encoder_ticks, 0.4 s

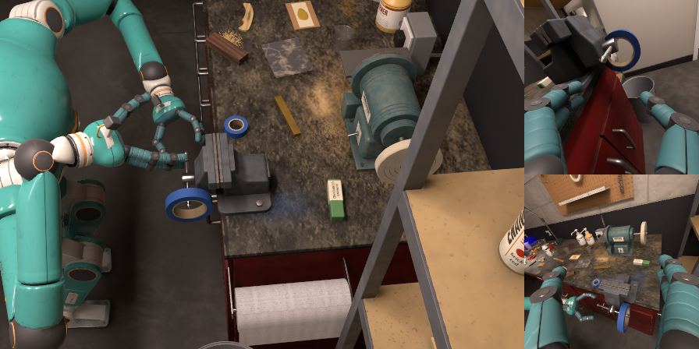R joints 43 88 58 142 -84 78 -35, 396 -239 1147, 85 44 -29, 39 -89 -22, 126, tips 0 -75 146, 12 74 147, -12 74 147. L joints 57 66 -51 130 -120 7 -122, 419 -4 788, 29 -94 -18, -87 -18 -46, 82, tips 0 50 146, 12 -49 147, -12 -49 146. Torso joints 320. Camera 476 -992 2060, 9 57 -82, 99 -11 3
2542,3050,2707,3658,1088,2933,1650,126,0,-75,146,12,74,147,-12,74,147,2692,2801,1462,3529,683,2130,661,82,0,50,146,12,-49,147,-12,-49,146,320

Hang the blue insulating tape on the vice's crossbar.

2542,3050,2707,3658,1088,2933,1650,126,0,-75,146,12,74,147,-12,74,147,2852,2884,1516,3546,816,2352,832,82,0,50,145,12,-49,147,-12,-49,146,320
